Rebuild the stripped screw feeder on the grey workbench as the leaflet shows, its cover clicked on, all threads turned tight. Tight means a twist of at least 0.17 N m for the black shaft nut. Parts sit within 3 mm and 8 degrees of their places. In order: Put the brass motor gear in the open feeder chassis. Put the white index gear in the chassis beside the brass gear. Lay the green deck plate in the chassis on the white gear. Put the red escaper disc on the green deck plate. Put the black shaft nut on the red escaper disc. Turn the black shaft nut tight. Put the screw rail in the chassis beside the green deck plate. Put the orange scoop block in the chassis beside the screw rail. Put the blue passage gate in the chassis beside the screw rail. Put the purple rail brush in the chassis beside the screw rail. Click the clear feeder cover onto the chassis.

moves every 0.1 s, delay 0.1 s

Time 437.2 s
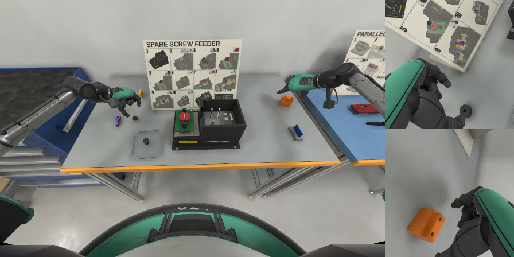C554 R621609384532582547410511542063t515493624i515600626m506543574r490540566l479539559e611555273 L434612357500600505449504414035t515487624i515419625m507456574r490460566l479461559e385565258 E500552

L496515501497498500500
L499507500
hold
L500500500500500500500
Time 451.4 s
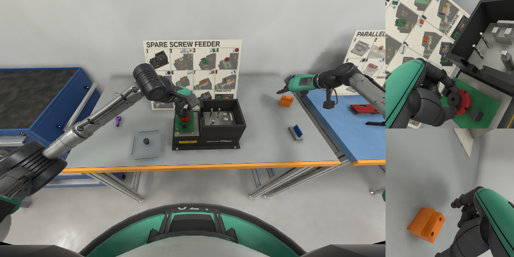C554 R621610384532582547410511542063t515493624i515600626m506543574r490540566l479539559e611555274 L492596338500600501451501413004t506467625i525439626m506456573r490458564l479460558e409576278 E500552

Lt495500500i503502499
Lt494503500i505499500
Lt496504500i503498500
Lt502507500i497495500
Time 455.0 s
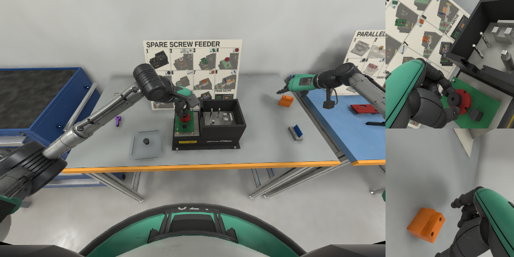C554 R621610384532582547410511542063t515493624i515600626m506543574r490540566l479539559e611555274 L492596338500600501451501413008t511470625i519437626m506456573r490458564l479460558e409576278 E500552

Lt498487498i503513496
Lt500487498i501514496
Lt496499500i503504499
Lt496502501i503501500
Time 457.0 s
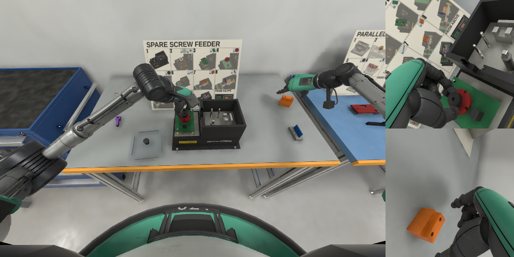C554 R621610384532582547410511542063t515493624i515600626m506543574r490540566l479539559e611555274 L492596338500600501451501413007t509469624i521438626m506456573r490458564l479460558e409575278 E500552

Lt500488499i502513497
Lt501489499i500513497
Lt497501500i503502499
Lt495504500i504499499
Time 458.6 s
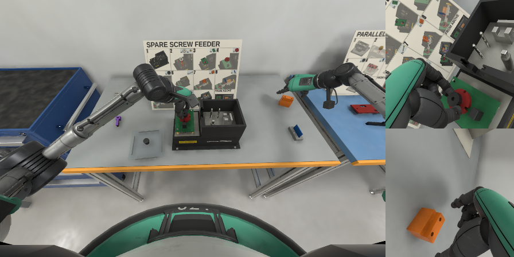C554 R621610384532582547410511542063t515493624i515600626m506543574r490540566l479539559e611555274 L492596338500600501451501413009t515471624i516437626m506456573r490458564l479460558e409576278 E500552

Lt496488498i504511497
Lt496487498i504512497
Lt497486498i504512497
Lt498486498i503513497
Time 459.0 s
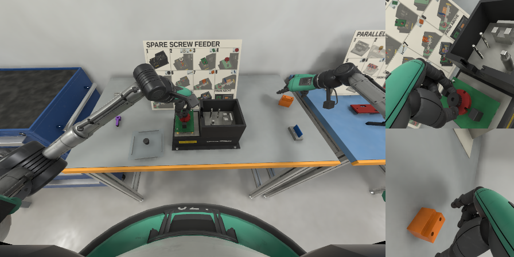C554 R621610384532582547410511542063t515493624i515600626m506543574r490540566l479539559e610555274 L492596338500600501451501413007t509469625i521438626m506456573r490458564l479460558e409576278 E500552

Li501513497
Lt496498500i504503500
Lt495501500i504500500
Lt494503500i504498500
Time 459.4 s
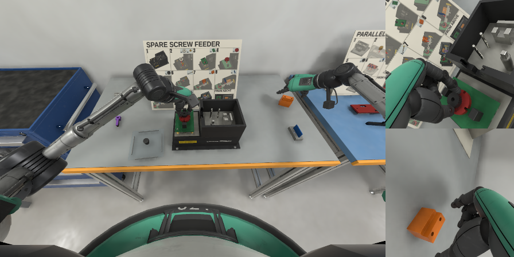C554 R621610384532582547410511542063t515493624i515600626m506543574r490540566l479539559e610555274 L492596338500600501451501413001t503465625i528442626m506456573r490458564l479460558e409576278 E500552

Lt498505499i500496499
Lt505507500i494493500
Lt513508500i487492500
Lt516507500i485494500
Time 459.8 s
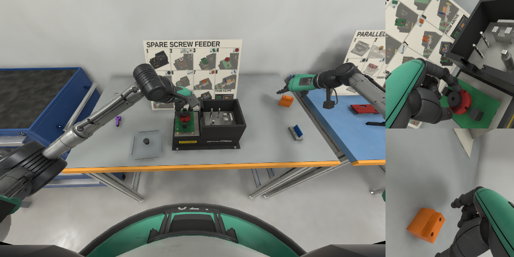C554 R621610384532582547410511542063t515493624i515600626m506543574r490540566l479539559e611555274 L492596338500600501451501413007t500469624i529438626m506456573r490458564l479460558e409576278 E500552

Lt512502499i490499499
Lt506495499i496506499
Lt502489498i501511498
Lt501488498i502513498
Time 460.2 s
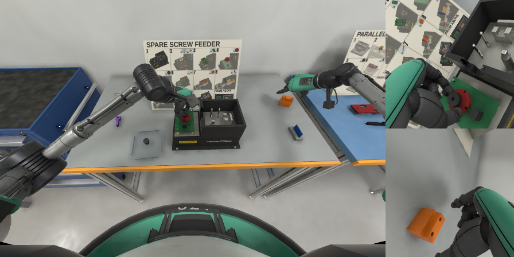C554 R621610384532582547410511542063t515493624i515600626m506543574r490540566l479539559e611555274 L492596338500600501451501413011t516472624i515435625m506456573r490458564l479460558e409576278 E500552

Lt498490498
Lt497490498
Lt496490498i503510497
Lt495489498i504511497
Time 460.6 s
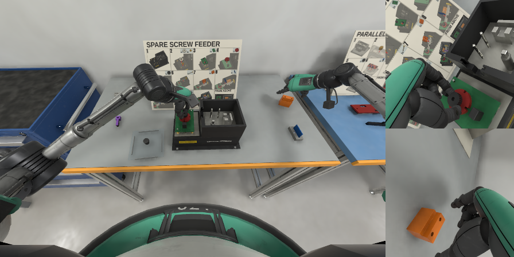C554 R621610384532582547410511542063t515493624i515600626m506543574r490540566l479539559e611555274 L492596338500600501451501413009t515471624i516437626m506456573r490458564l479460558e409576278 E500552

Lt495488498i505511497
Lt496487498i505512497
Lt497487498i503513496
Lt499487498i502513496
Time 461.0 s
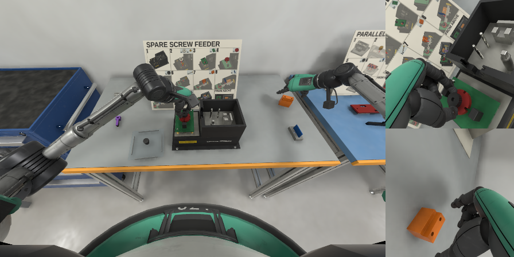C554 R621610384532582547410511542063t515493624i515600626m506543574r490540566l479539559e610555274 L492596338500600501451501413006t508468625i523438626m506456573r490458564l479460558e409576278 E500552

Li499513496
Lt495500500i503502500
Lt494503500i504499500
Lt496504500i503498500
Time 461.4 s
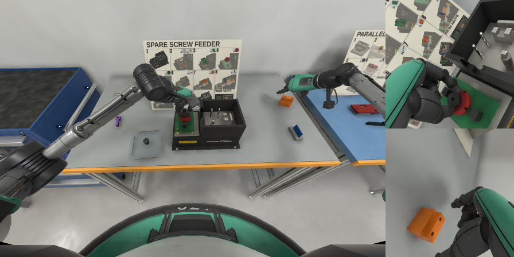C554 R621610384532582547410511542063t515493624i515600626m506543574r490540566l479539559e610555274 L492596338500600501451501413001t503464624i529441626m506456573r490458564l479460558e409576278 E500552

Lt502507500i497494500
Lt510508500i490492500
Lt515508500i485493500
Lt514504500i488497500
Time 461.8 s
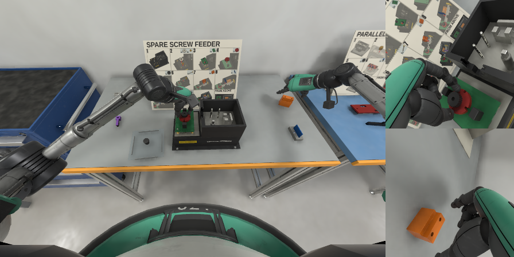C554 R621610384532582547410511542063t515493624i515600626m506543574r490540566l479539559e611555274 L492596338500600501451501413010t503471625i527436626m506456573r490458564l479460558e409576278 E500552

Lt508498499i493503499
Lt503491498i499509498
Lt501487498i501513498
Lt498490498i502511498
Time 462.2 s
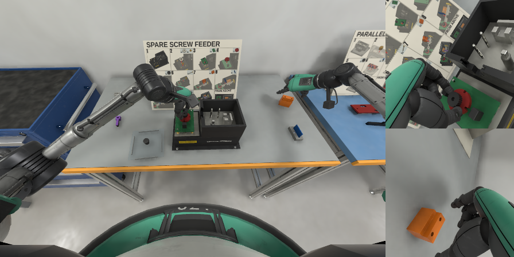C554 R621610384532582547410511542063t515493624i515600626m506543574r490540566l479539559e611555274 L492596338500600501451501413010t516471624i515436625m506456573r490458564l479460558e409576278 E500552

Li502511498
Lt497490498i503511497
Lt496489498i504511497
Lt495488498i505511497
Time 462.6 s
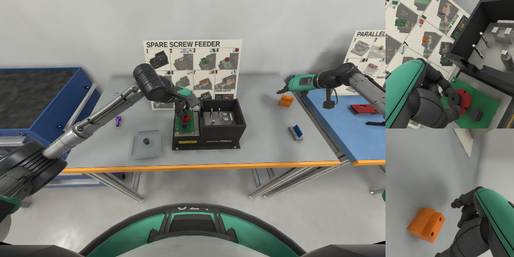C554 R621610384532582547410511542063t515493624i515600626m506543574r490540566l479539559e611555274 L492596338500600501451501413009t514471624i516437626m506456573r490458564l479460558e409576278 E500552

Lt496487498i505512497
Lt497487498i504513497
Lt498487498i502514496
Lt500487498
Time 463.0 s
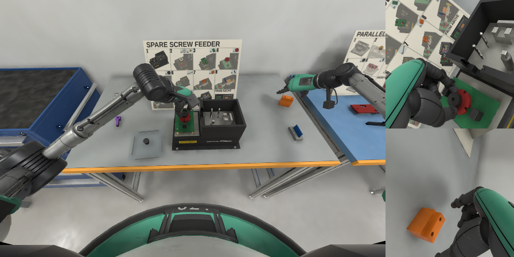C554 R621610384532582547410511542063t515493624i515600626m506543574r490540566l479539559e611555274 L492596338500600501451501413005t507468625i525438626m506456573r490458564l479460558e409576278 E500552

Lt496499500i502503499
Lt495502500i504500499
Lt495504500i504499500
Lt500506500i500496500
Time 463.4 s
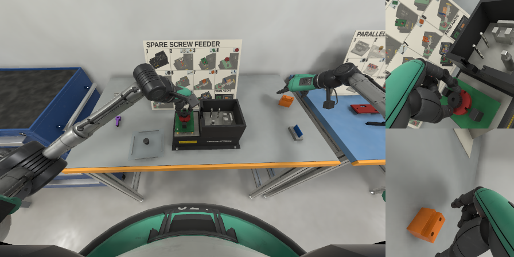C554 R621610384532582547410511542063t515493624i515600626m506543574r490540566l479539559e610555274 L492596338500600501451501413001t501465624i530441626m506456573r490458564l479460558e409576278 E500552

Lt507508500i492493500
Lt514508500i486492500
Lt515506500i485495500
Lt510501500i491500500
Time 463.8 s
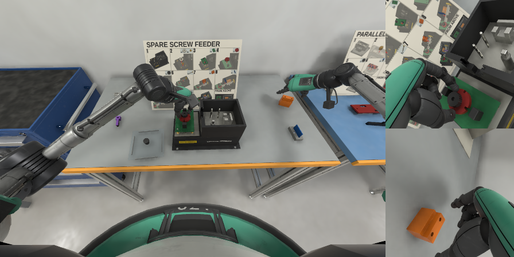C554 R621610384532582547410511542063t515493624i515600626m506543574r490540566l479539559e611555274 L492596338500600501451501413012t506473624i524434626m506456573r490458564l479460558e409576278 E500552

Lt505494499i497507499
Lt502488498i501513498
Lt499488498i502513498
Lt498490498
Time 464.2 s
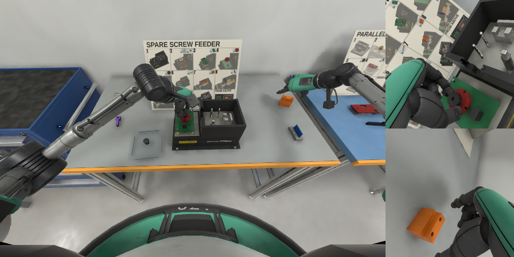C554 R621610384532582547410511542063t515493624i515600626m506543574r490540566l479539559e611555274 L492596338500600501451501413010t516471624i515436626m506456573r490458564l479460558e409576278 E500552

Lt497490498i502511497
Lt496489498i503511497
Lt496489498i505511497
Lt496488498i505512497
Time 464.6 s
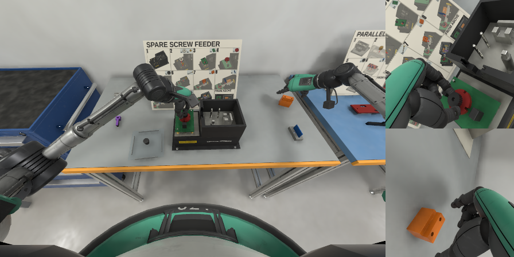C554 R621610384532582547410511542063t515493624i515600626m506543574r490540566l479539559e611555274 L492596338500600501451501413009t513471624i516437626m506456573r490458564l479460558e409576278 E500552

Lt497487498i504513496
Lt499487498i503513496
Lt500488499i501513497
L500500499t497499500i504504499
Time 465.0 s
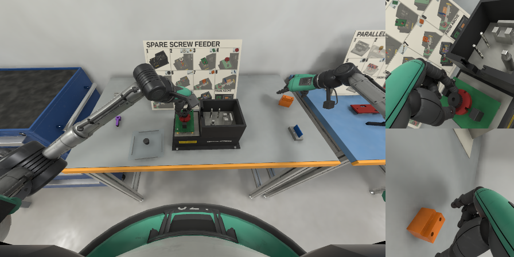C554 R621610384532582547410511542063t515493624i515600626m506543574r490540566l479539559e611555274 L492596338500600501451501413003t505466624i525439626m506456573r490458564l479460558e409576278 E500552

Lt496502500i504501499
Lt495504500i504499499
Lt498505500i502498500
Lt504507500i496494500
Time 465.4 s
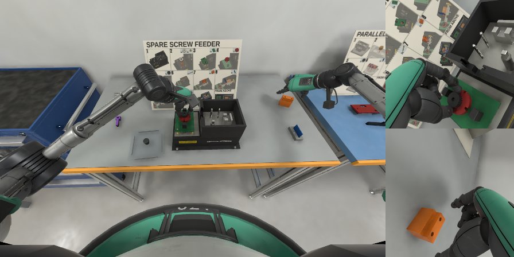C554 R621610384532582547410511542063t515493624i515600626m506543574r490540566l479539559e611555274 L492596338500600501451501413002t500466624i531440625m506456573r490458564l479460558e409576278 E500552

Lt512508500i489492500
Lt516507500i485494500
Lt512503500i488498500
Lt507497499i494505499
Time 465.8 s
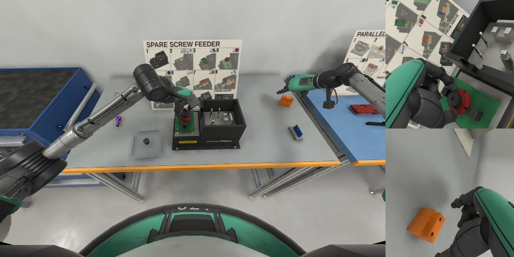C554 R621610384532582547410511542063t515493624i515600626m506543574r490540566l479539559e611555274 L492596337500600501451501413014t510474624i521433626m506456573r490458564l479460558e409576278 E500552

Lt502490499i499511499
Lt501487498i501513498
Lt498489498i502511498
hold
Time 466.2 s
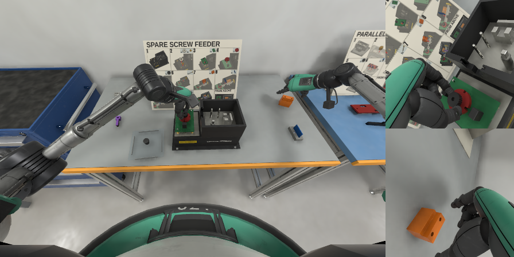C554 R621610384532582547410511542063t515493624i515600626m506543574r490540566l479539559e611555274 L492596338500600501451501413010t516471624i515437626m506456573r490458564l479460558e409576278 E500552

Lt497490498i503510497
Lt497489498i505511497
Lt496488498i505511497
Lt497487498i505512497
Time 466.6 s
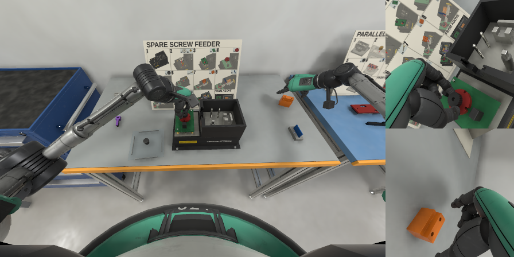C554 R621610384532582547410511542063t515493624i515600626m506543574r490540566l479539559e611555274 L492596338500600501451501413008t512470624i518437626m506456573r490458564l479460558e409576278 E500552

Lt498487498i503513496
Lt500488499i502513497
Lt501488499i500513497
Lt496500501i503502500
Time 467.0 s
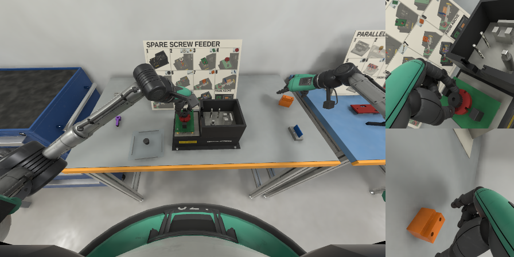C554 R621610384532582547410511542063t515493624i515600626m506543574r490540566l479539559e611555273 L492596338500600501451501413001t503464624i527441626m506456573r490458564l479460558e409575278 E500552

Lt495504500i504499499
Lt497505500
Lt502507500i499495500
Lt509509500i492492500
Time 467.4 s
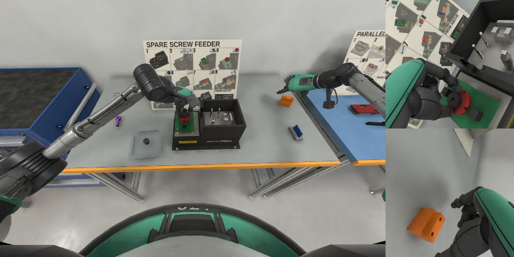C554 R621610384532582547410511542063t515493624i515600626m506543574r490540566l479539559e611555274 L492596337500600501451501413003t498466625i531440625m506456573r490458564l479460558e409576278 E500552

Lt515508500i486492500
Lt514506500i486495500
Lt509499499i492502500
Lt504492499i498509499
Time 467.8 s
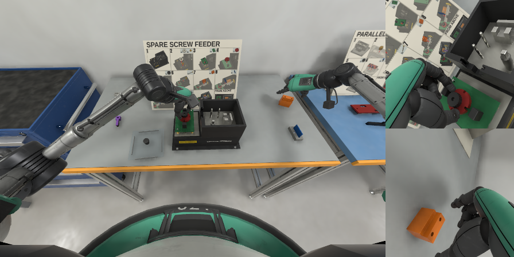C554 R621610384532582547410511542063t515493624i515600626m506543574r490540566l479539559e611555274 L492596337500600501451501413016t512475625i518432626m506456573r490458564l479460558e409576278 E500552

Lt501487498i501513498
Lt498489498i501512498
hold
Lt497490498i503510497
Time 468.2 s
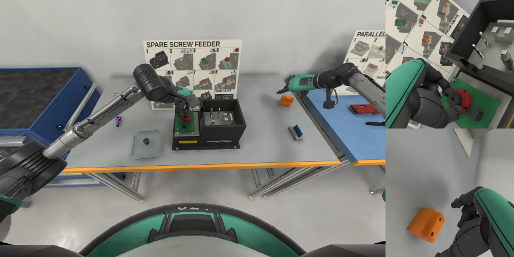C554 R621610384532582547410511542063t515493624i515600626m506543574r490540566l479539559e611555274 L492596338500600501451501413009t516471625i515437626m506456573r490458564l479460558e409576278 E500552

Lt496489498i504511497
Lt496488498i505511497
Lt496487498i505511497
Lt497486498i504512497
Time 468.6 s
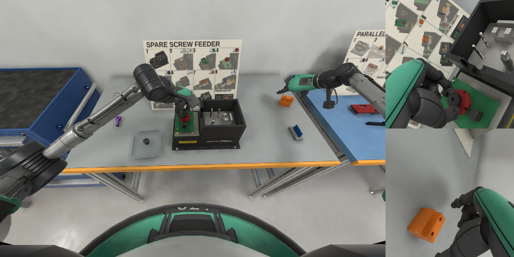C554 R621610384532582547410511542063t515493624i515600626m506543574r490540566l479539559e610555274 L492596338500600501451501413008t511470625i519438626m506456573r490458564l479460558e409576278 E500552

Lt498486498i503513497
Li501513497
Lt496498500i503503500
Lt495501500i503500500
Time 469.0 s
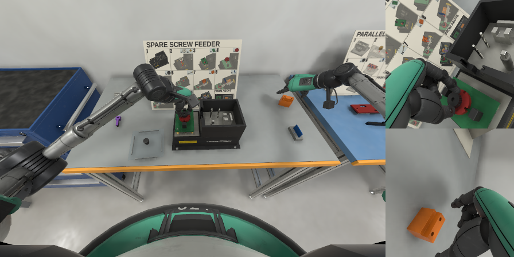C554 R621610384532582547410511542063t515493624i515600626m506543574r490540566l479539559e610555274 L492596338500600501451501413001t504465625i528442626m506456573r490458564l479460558e409576278 E500552

Lt494503500i503498500
Lt498505499i500496499
Lt506508500i495493500
Lt513509500i488492500
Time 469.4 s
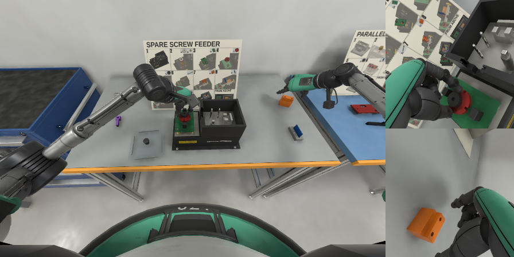C554 R621610384532582547410511542063t515493624i515600626m506543574r490540566l479539559e611555274 L492596338500600501451501413004t498468625i531440626m506456573r490458564l479460558e409576278 E500552

Lt516507500i486494500
Lt512501499i490499499
Lt506494499i496506499
Lt502489498i500511498
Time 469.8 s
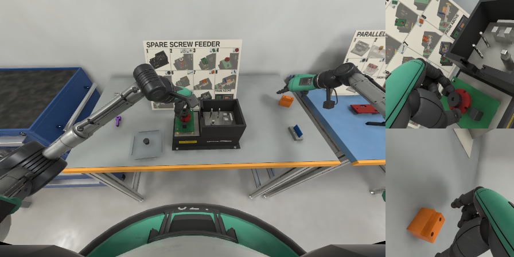C554 R621610384532582547410511542063t515493624i515600626m506543574r490540566l479539559e611555274 L492596338500600501451501413015t516475624i516433626m506456573r490458564l479460558e409576278 E500552

Lt500488498i501512498
Lt497490498i501510498
Li502510497
Lt496490498i503510497
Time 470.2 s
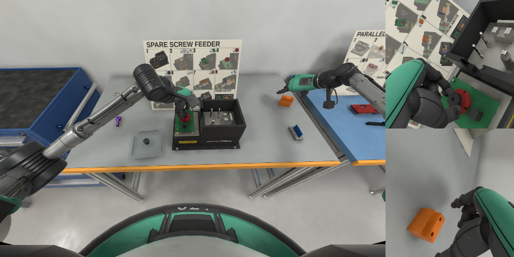C554 R621610384532582547410511542063t515493624i515600626m506543574r490540566l479539559e611555274 L492596338500600501451501413009t515471624i516437626m506456573r490458564l479460558e409576278 E500552

Lt496489498i505511497
Lt495488498i505511497
Lt496487498i505512497
Lt497487498i503513497
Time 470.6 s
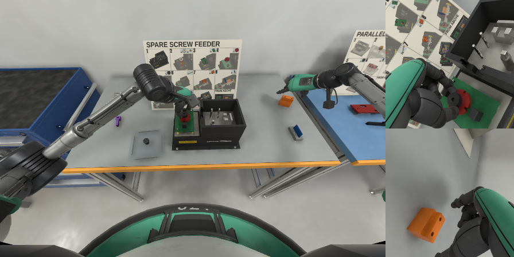C554 R621610384532582547410511542063t515493624i515600626m506543574r490540566l479539559e611555274 L492596338500600501451501413007t509469625i522438626m506456573r490458564l479460558e409576278 E500552

Lt499487498i501513497
Li499513497
Lt495500500i503502500
Lt494502500i505499499
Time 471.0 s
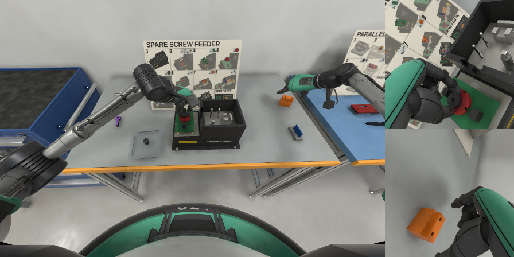C554 R621610384532582547410511542063t515493624i515600626m506543574r490540566l479539559e610555274 L492596338500600501451501413001t503465624i529442626m506456573r490458564l479460558e409576278 E500552

Lt496504500i503497499
Lt502507500i497494500
Lt510509500i490492500
Lt515508500i485493500
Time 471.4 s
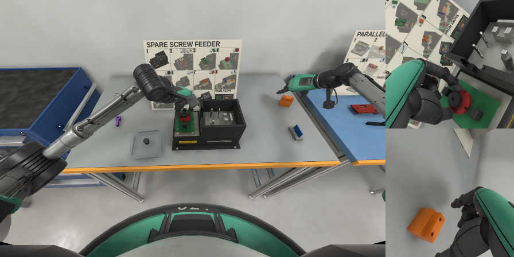C554 R621610384532582547410511542063t515493624i515600626m506543574r490540566l479539559e611555274 L492596338500600501451501413008t501470625i529437626m506456573r490458564l479460558e409576278 E500552

Lt514504500i488497500
Lt508497499i493503499
Lt503491499i498509499
Lt501487498i501513498
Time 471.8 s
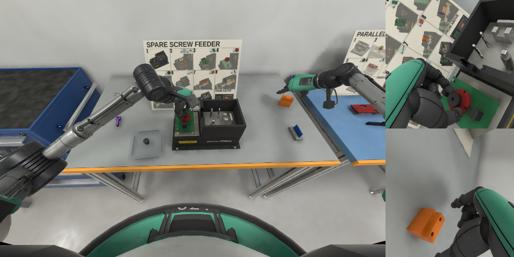C554 R621610384532582547410511542063t515493624i515600626m506543574r490540566l479539559e611555274 L492596338500600501451501413013t516473624i515434625m506456573r490458564l479460558e409576278 E500552

Lt498490498i502511498
Lt498490498
Lt497490498i503511497
Lt496489498i504511497
Lt496488498i505512497
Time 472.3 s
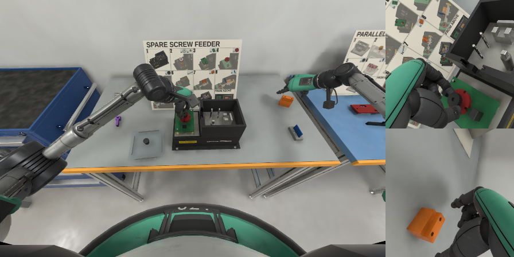C554 R621610384532582547410511542063t515493624i515600626m506543574r490540566l479539559e611555274 L492596338500600501451501413009t514471625i516437626m506456573r490458564l479460558e409576278 E500552

Lt495487498i504512497
Lt496487498i503513497
Lt498487498i502514497
Lt500487498
